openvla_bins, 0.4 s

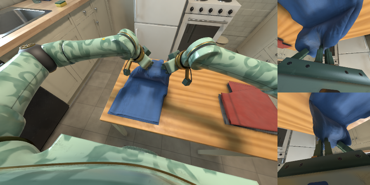R 136 -134 480, -27 -10 96, -86 48 -19, 7. L 55 -152 492, 48 3 87, -58 -74 34, 8. Base. Camera 499, 0 -53 -85

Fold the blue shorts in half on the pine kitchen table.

128 128 128 128 128 128 13 128 128 128 128 128 128 13 65 129 129
